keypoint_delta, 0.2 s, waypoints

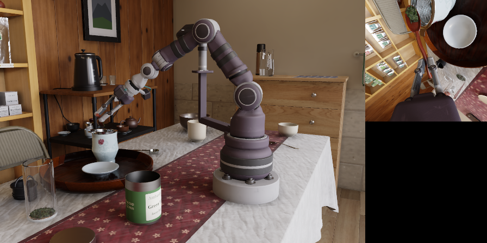R -232 152 917, -75 65 11, 62 75 -23, 8. Camera 339, 0 19 98, 100 0 0

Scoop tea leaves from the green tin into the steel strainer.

R508500511486477501470467495
